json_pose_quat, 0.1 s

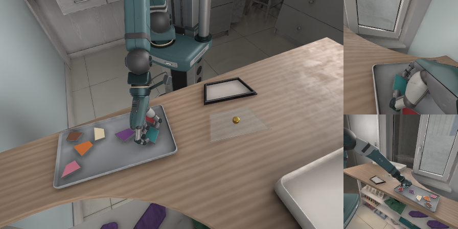R 532 323 12, -3 36 -93, 99 10 0, 25, tips 16 19 107, 16 75 108, 6 44 67. Base. Camera 735 601 530, -46 -42 -78, -58 81 -9
{"arm": {"position": [0.532, 0.323, 0.012], "rotation": [0.135, -0.658, -0.730, -0.124], "gripper": 0.025, "thumb": [0.016, 0.019, 0.107], "index": [0.016, 0.075, 0.108], "middle": [0.006, 0.044, 0.067]}, "base": [0.000, 0.000, 0.000]}

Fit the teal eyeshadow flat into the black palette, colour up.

{"arm": {"position": [0.522, 0.327, 0.025], "rotation": [0.136, -0.652, -0.736, -0.123], "gripper": 0.021, "thumb": [0.016, 0.021, 0.106], "index": [0.016, 0.072, 0.107]}}
